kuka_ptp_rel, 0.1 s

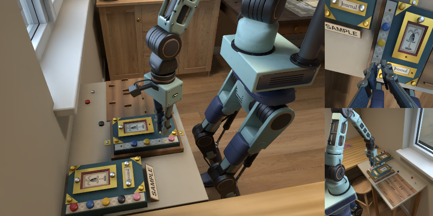R joints -36 32 -9 120 10 28 -9, 396 196 90, 1 0 -100, 48 -88 0, 13. Torso joints 407. Base. Camera 509 730 632, -16 -75 -65, -98 20 0

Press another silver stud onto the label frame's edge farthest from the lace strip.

PTP_REL {A1 2.97, A2 -0.98, A3 0.25, A4 2.14, A5 -0.14, A6 -1.20, A7 -2.80}
GRIP(0.0)
